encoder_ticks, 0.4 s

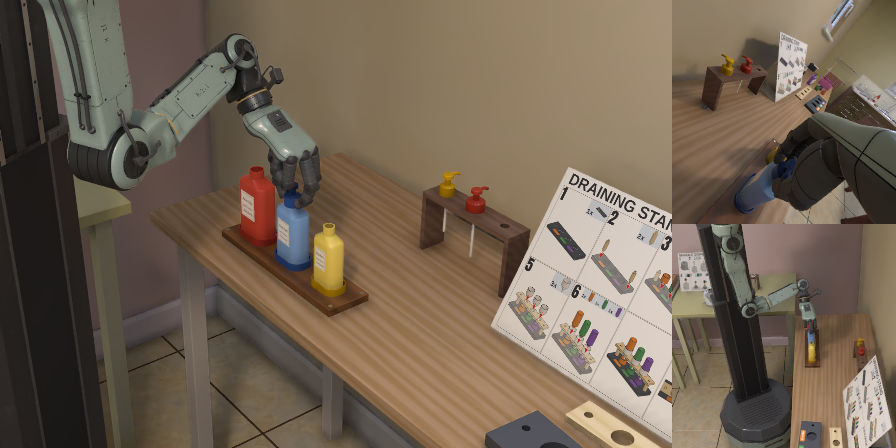R joints -88 -1 105 -39 -109 93, 219 356 159, 1 1 -100, 96 -27 1, 21, tips 17 36 147, 32 73 150, 8 80 150, -13 52 68. Torso joints 836. Base. Camera 962 -1043 983, -37 79 -49, 90 43 2
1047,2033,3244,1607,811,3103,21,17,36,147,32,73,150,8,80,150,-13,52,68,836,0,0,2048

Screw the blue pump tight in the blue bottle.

1051,2038,3240,1613,799,3110,24,17,34,147,32,74,150,8,80,150,-13,52,68,836,0,0,2048
